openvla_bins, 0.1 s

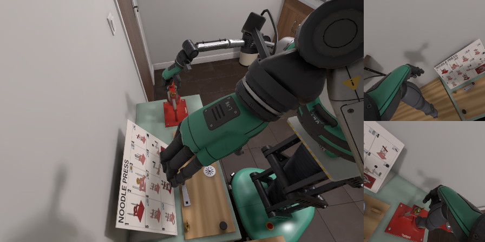R -49 -162 919, 9 64 76, -100 8 5, 24, tips 15 19 125, 16 74 126, 6 44 74, -10 40 66, -21 39 59. L 39 60 309, 9 65 75, 98 -18 5, 96, tips 15 12 123, 21 -106 124, 4 -106 125, -13 -107 122, -28 -104 102. Base. Camera 837, -9 -65 -75

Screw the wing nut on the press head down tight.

128 128 128 128 127 127 65 128 128 128 128 128 128 128 128 128 128 128 128 128 128 128 128 128 128 128 128 128 255 128 128 128 128 128 128 128 128 128 128 128 128 128 128 128 128 128 128
